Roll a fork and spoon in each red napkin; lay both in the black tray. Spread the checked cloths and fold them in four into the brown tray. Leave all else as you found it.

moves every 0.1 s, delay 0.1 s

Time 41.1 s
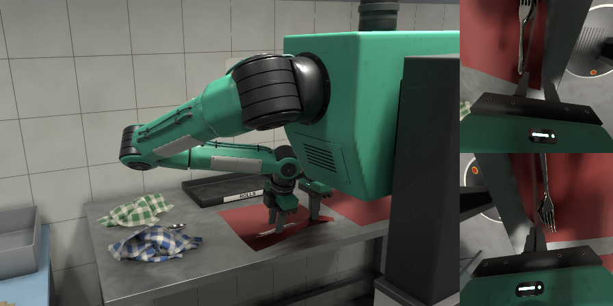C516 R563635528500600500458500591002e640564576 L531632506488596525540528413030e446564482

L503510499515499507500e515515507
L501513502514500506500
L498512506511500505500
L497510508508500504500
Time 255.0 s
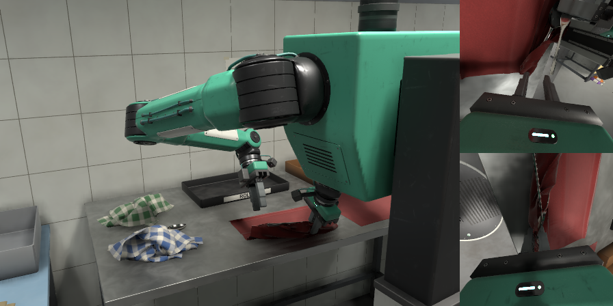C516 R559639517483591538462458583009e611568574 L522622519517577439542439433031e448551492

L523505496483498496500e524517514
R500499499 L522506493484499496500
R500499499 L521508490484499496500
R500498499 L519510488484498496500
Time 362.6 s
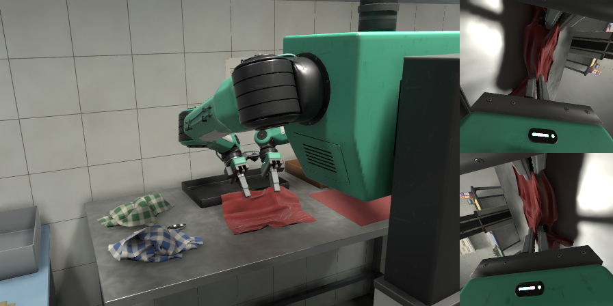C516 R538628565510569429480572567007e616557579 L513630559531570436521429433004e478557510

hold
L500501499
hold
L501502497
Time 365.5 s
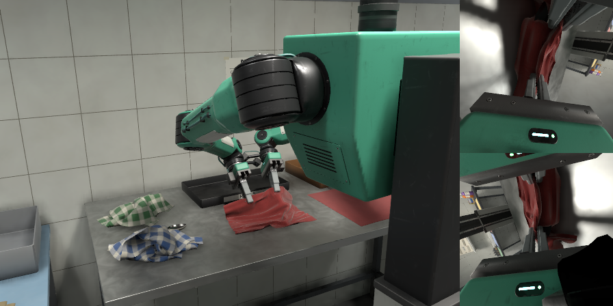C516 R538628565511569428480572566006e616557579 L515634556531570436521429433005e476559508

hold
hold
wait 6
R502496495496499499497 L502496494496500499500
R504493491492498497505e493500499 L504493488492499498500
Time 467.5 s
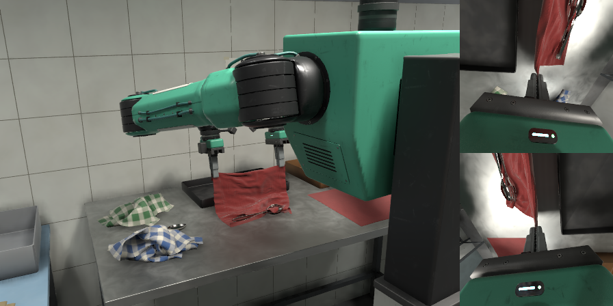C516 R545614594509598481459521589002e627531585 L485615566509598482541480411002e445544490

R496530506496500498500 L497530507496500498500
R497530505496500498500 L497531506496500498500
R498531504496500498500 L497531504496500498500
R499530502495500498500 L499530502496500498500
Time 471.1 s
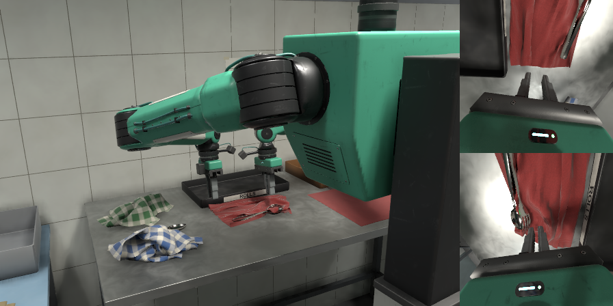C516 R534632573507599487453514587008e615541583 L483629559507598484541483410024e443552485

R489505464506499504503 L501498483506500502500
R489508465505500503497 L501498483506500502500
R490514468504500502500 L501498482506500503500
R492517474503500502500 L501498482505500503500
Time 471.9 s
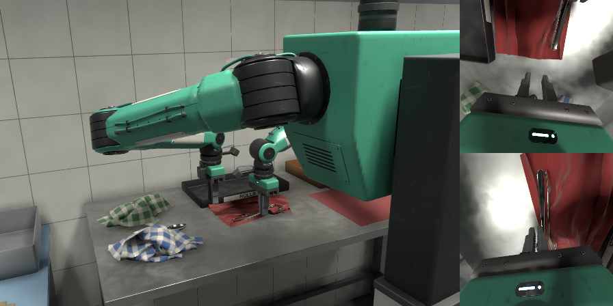C516 R526640551500600500451500587005e604547580 L484627546500600500541500409024e433550471

hold
hold
hold
hold
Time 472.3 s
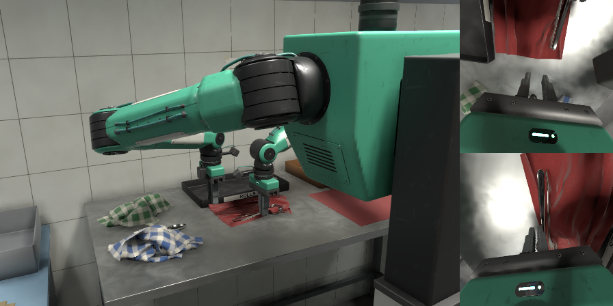C516 R526641551500600501451499587006e604548580 L483627545500600500541500409024e433550470

R500506501
R499506504
R497506507
R495506508
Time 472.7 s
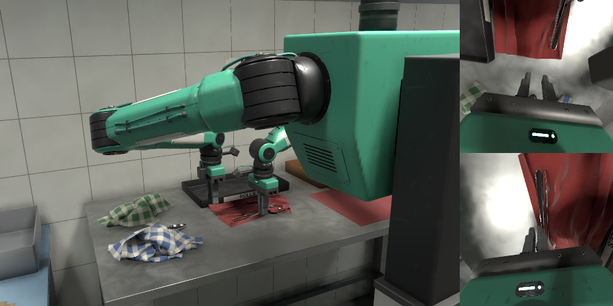C516 R525640552500600501451499587005e604548580 L484627545500600500541500409024e433550470

R495506509
R495506510
R496506510
R496506510
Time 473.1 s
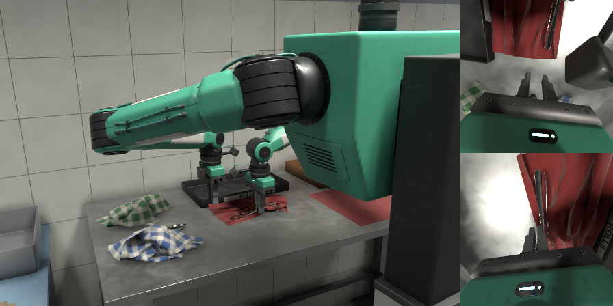C516 R522640555500600501451499587005e603548580 L483627545500600500541500409024e433550470

R495506511
R495506511
R497506508
R499505505e498498500
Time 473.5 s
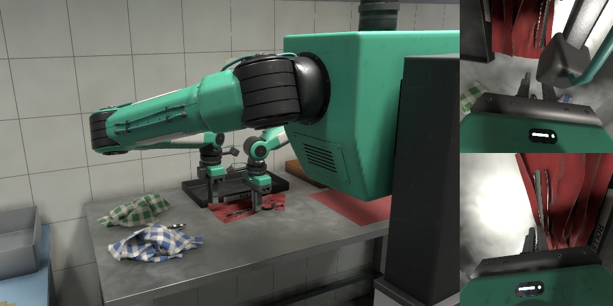C516 R520640559500600501451499587005e602548580 L483627545500600500541500409024e433550470

R502498503
R506490501
R513483499499501500500 L501500499
R521480499499503501500
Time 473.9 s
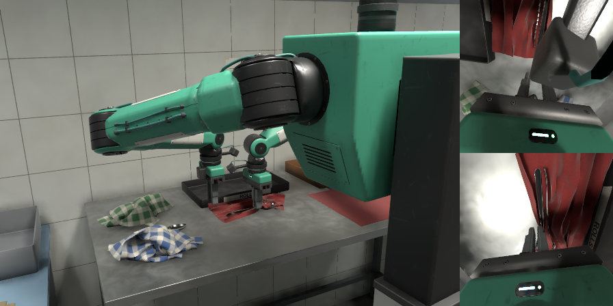C516 R521638561500600500451500587006e603546580 L483628546501600500541500409024e433550470

R530487501499505502500
R536497503499507503500
R539501504499508503500
R538501504498507502500e540496503
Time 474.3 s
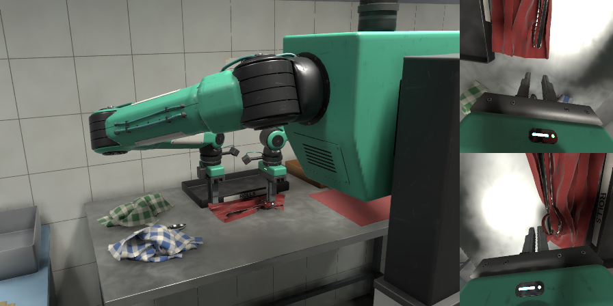C516 R535633562496600499459499591006e617542583 L483627545500600500541500409024e433550470

R531501502499506502500e531496501
R521501501499505502500
R512501500
hold
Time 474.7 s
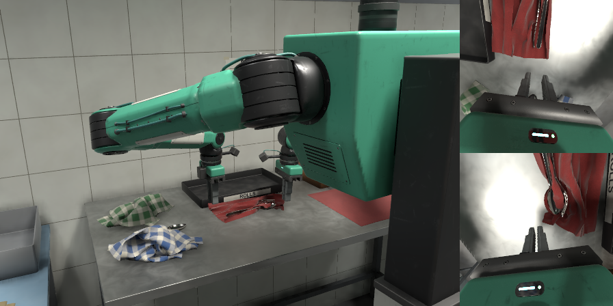C516 R546633562493600498466500594006e632541584 L484627545500600500541500409024e433550470

hold
hold
R495500502500499499516
R490500505501498499500
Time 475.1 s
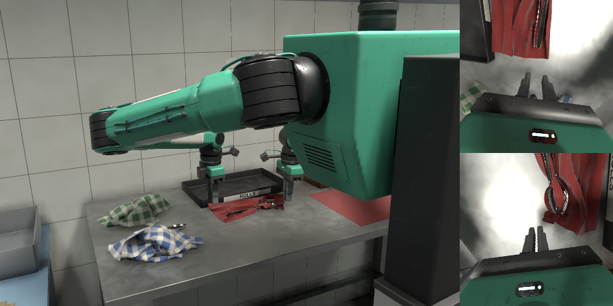C516 R547633563493600497466500594006e633541584 L483627545500600500541500409024e433550470

R484501509501497499500
R479501510501496498500
R477500511501495498500
R477500512501495498500
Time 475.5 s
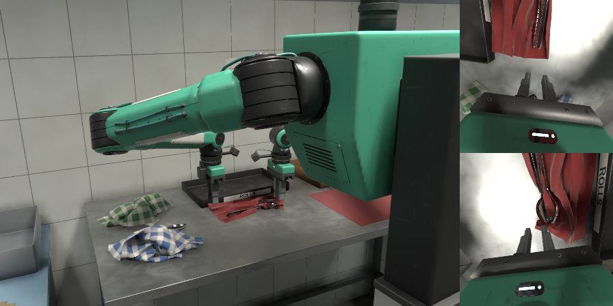C516 R539633567496600498462500592022e626541584 L484627545500600500541500409024e433550470

R478501512501495498500
R479501511501496498500e476497498
R482500509501497499500
R487499506501497499500
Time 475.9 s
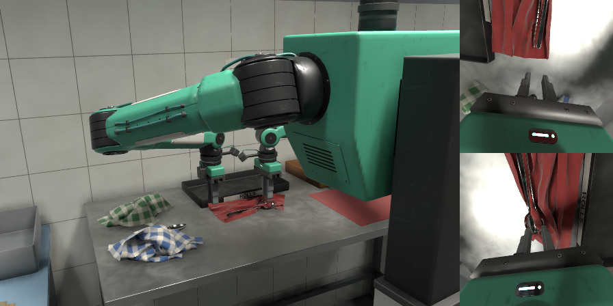C516 R529633572499600499456501590022e615541583 L484627545500600500541500409024e433550470

R494500503
hold
R501501499
hold
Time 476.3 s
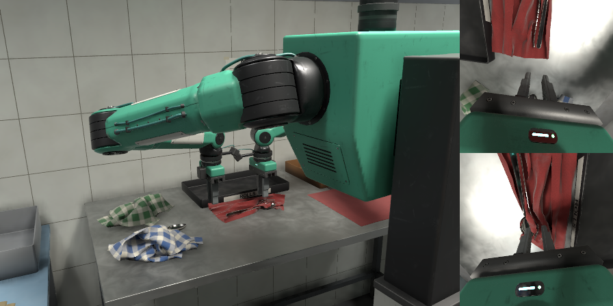C516 R527633574500600500454500589022e611541583 L484627545500600500541500409024e433550470

hold
hold
R501505500500500500496
R501510500
R501512500500499500496
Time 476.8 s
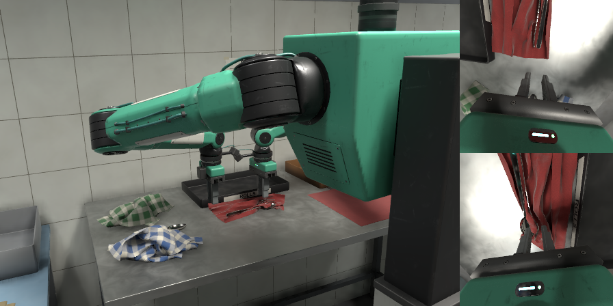C516 R527633574500600500454500589022e611542583 L483627545500600500541500409024e433550470

R501512501
R501512501
R501511500501499500500
R500507500
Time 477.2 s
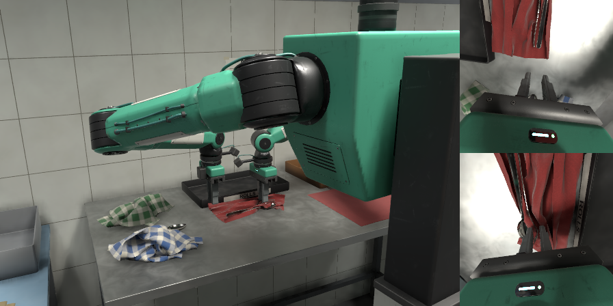C516 R527639574500600499453501588015e610545582 L483627545500600500541500409024e433550470

hold
R501500499500500500497
R501500499
hold
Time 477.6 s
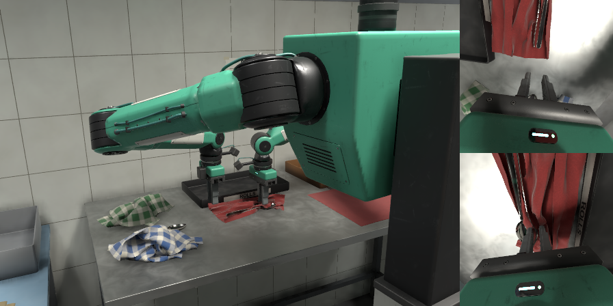C516 R527640574500600500452500588012e610545582 L483627545500600500541500409024e433550470

hold
hold
R501501499500500500496
hold
R500500500500500501497
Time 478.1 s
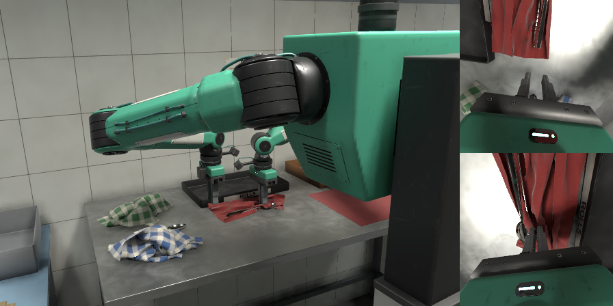C516 R527641575500600500452500588005e610546582 L483627545500600500541500409024e433550470

R500500500
R501500499500500500500
hold
hold
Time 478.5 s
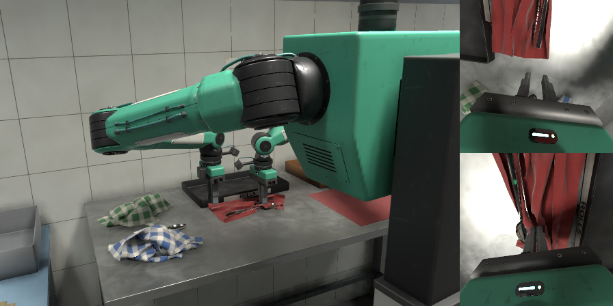C516 R527640575500600500452500588003e610546582 L483627545500600500541500409024e433550470

R500501499500500500504
hold
hold
hold
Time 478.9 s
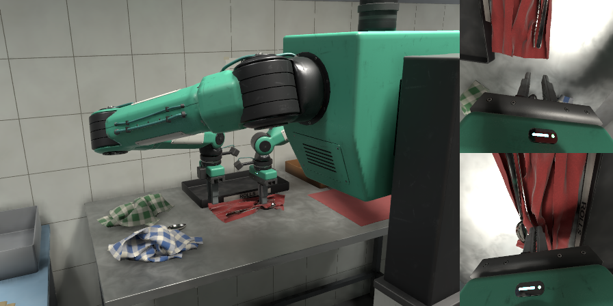C516 R527641575500600500452500588003e610546582 L483627545500600500541500409024e433550470

hold
R501497500
R501494500
R500491500
R500488500
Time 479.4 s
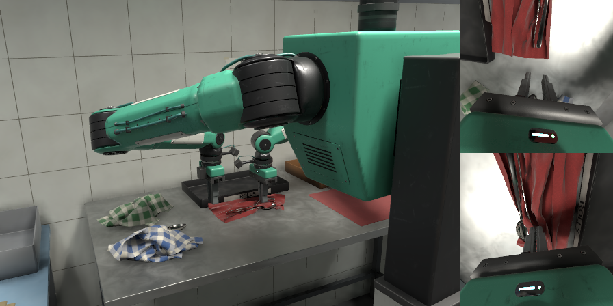C516 R527639575500600500452500588003e610545582 L483627545500600500541500409024e433550470

R500486500
R500487500
R500490500
R501493500e499493501
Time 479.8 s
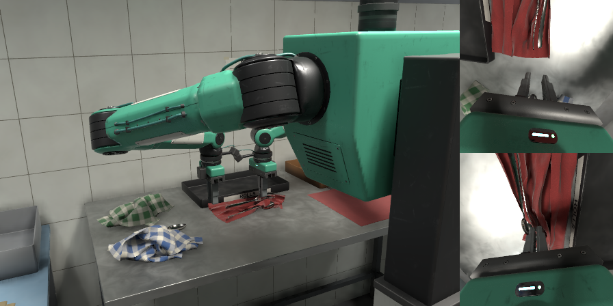C516 R527633575500600500452500588003e611542583 L483627545500600500541500409024e433550470

R501496499
hold
hold
hold
R501498499
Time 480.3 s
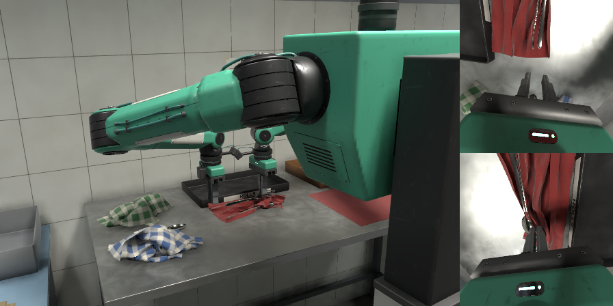C516 R527632575500600500452500588003e611540583 L483627545500600500541500409024e433550470

R502495498
R503492497
R504490497
R504489498
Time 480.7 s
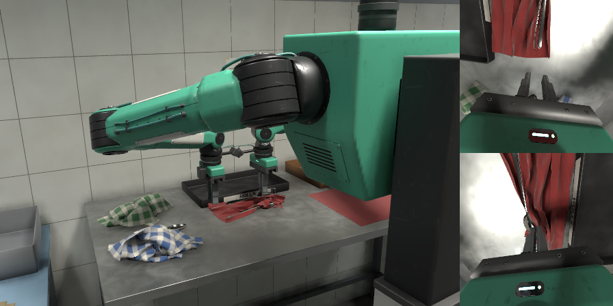C516 R527630574500600500452500588003e612539583 L483627545500600500541500409024e433550470

R504489498
R504491498
R503494498
R502498498
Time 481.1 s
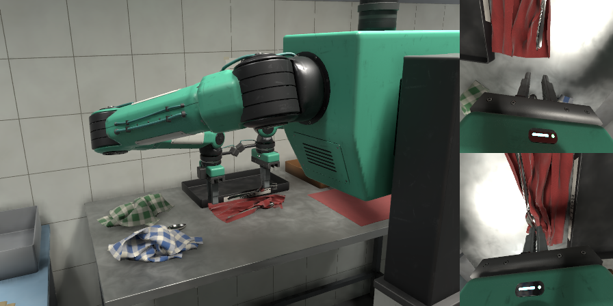C516 R529625574500600500452500588003e615537584 L483627545500600500541500409024e433550470

hold
hold
R505501495503500501500
R511501490506501503500
R517502486509501505500
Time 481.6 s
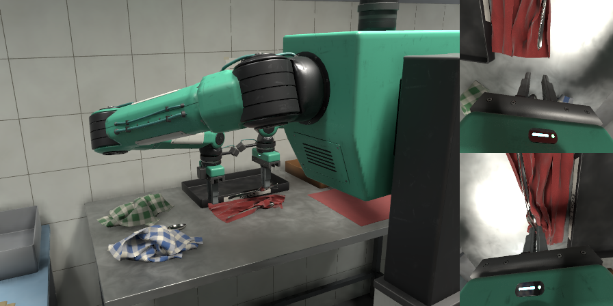C516 R530624573500600502452499588003e615536584 L483627545500600500541500409024e433550470

R521503483511501506500
R523503481512501506500e514498501
R523503480513501506500
R522503481512502506500
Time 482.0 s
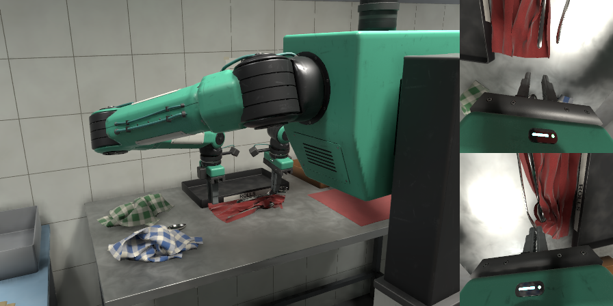C516 R538625566492598517454481587003e622535585 L484627545500600500541500409024e433550470

R523503481512502507500
R523502481513501507500
R523502480513501506500
R522502480512501506500
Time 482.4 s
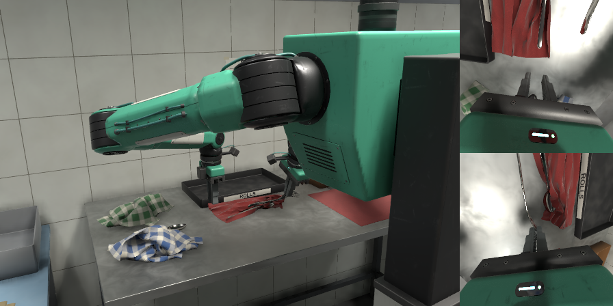C516 R546626559484593534459463583003e628539584 L483627545501600500541500409024e433550470

R522502481512501507500
R521504481513501507500e498521496
R520507481513501506500e492524494
R519510482511501505500e493527492
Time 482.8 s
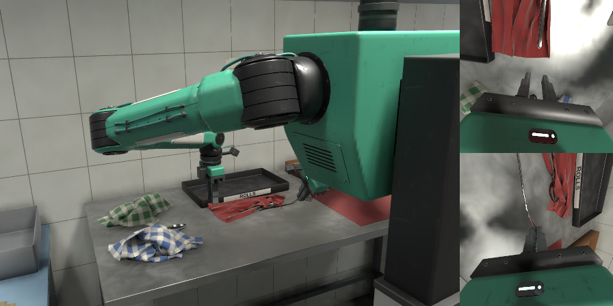C516 R557627549475581553465442574003e629548583 L484627545500600500541500409024e433550470

R517514483509501505500e502534489
R516518482509500505500e512544484
R515520484508500504500e519545480
R512517487507500503500e520538481
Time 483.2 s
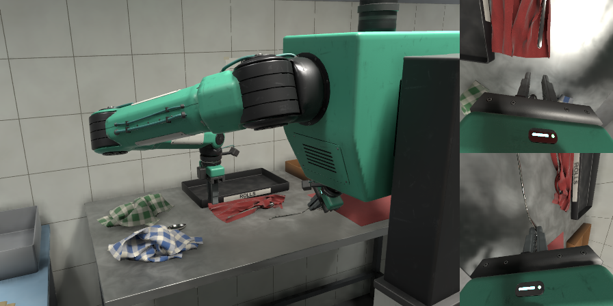C516 R564633542470571564471429564003e629563578 L483627545500600500541500409024e433550470

R509513490505500502500e517527484
R505507494e510514491
R501503498501500501500
R500501500
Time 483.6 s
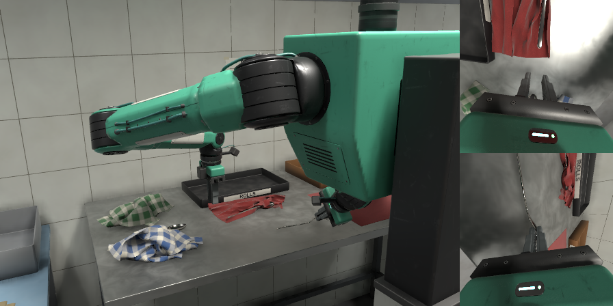C516 R568638537469565569473424559003e636575571 L484627545500600500541500409024e433550470

hold
hold
R500502499e503501499
R500503499e506504497
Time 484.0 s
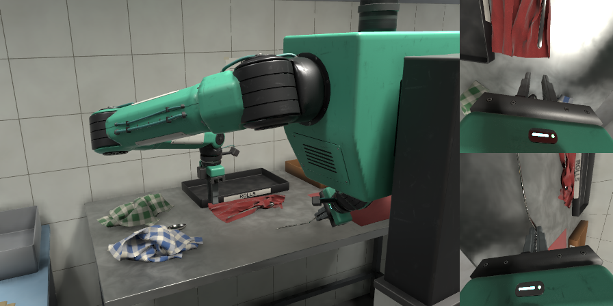C516 R568638537468564570473423558003e636576571 L484627545500600500541500409024e433550470

Re505503497
hold
hold
hold
R501501499500500500511
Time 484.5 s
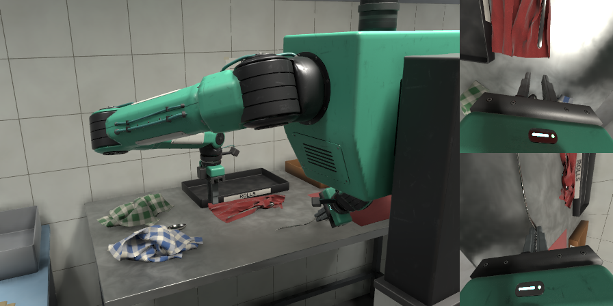C516 R568639537468564570473423558003e638577570 L484627545500600500541500409024e433550470

hold
hold
hold
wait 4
R503498495e504504497 L503501501500499501496
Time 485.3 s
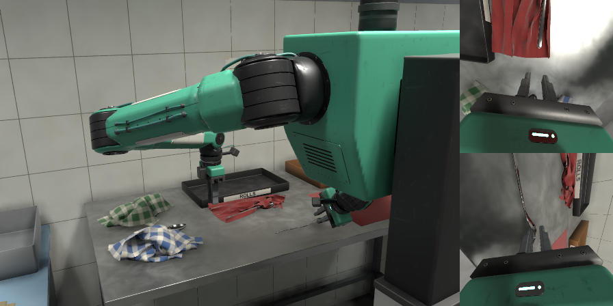C516 R568639537468564570473423559014e638577570 L484627545500600500541500409024e433550470

R505495491499500500500e509506495 L506502502
R503489493495499498500e515500498 L509503503
R499484499490498497500 L511503505501499500500
R494481506487498496500 L512504506
